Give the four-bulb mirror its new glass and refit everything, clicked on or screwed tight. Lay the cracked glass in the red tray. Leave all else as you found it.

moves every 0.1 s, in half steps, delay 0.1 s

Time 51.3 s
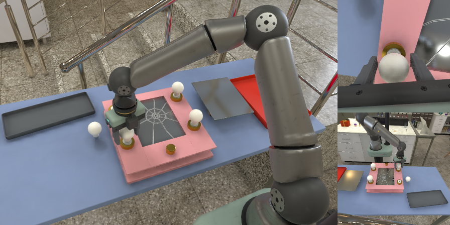C545 R477666385500600500589500546060e556563385

R500500500500616500500
R500500500500616500500
R500500500500614500500e482478466
R500500500500614500500
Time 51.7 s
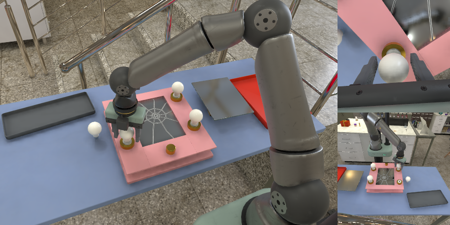C545 R477666385500600500592500461060e552557377

R502500501500616500500
R500500500500616500500
R500500500500614500500
R500500500501614498500
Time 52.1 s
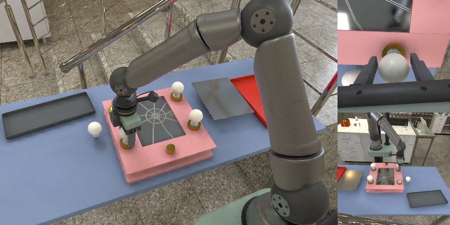C545 R477667386500600500529500404060e547553368

R500500500501616498500
R500500500500616500500
R500500500500614500500e487492475
R500500500500614500500
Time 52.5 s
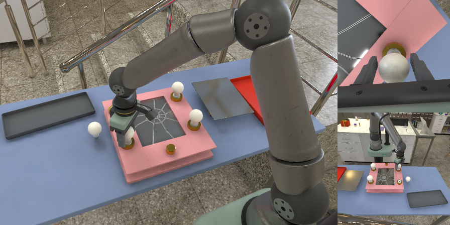C545 R477666386500600500445500417060e543551362

R500500500500616500500
R500498500500616500500
R500500500500616500500
R500502500500614500500
